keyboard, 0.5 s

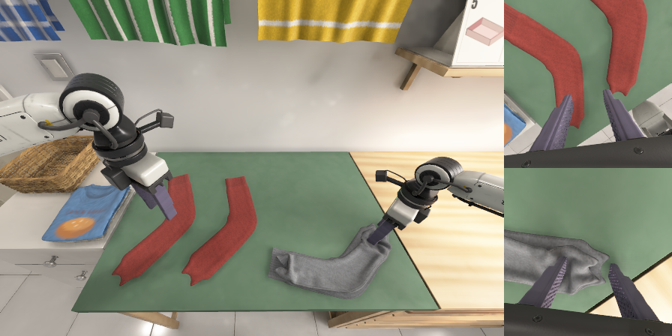R 394 548 266, -4 100 -4, 75 5 66, 68. L -214 372 241, 0 100 0, 87 1 -49, 49. Base. Head 0 45. Camera 1342, 0 71 71, 100 0 0

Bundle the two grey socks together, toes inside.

R> a6 f1 s6 j1 x14
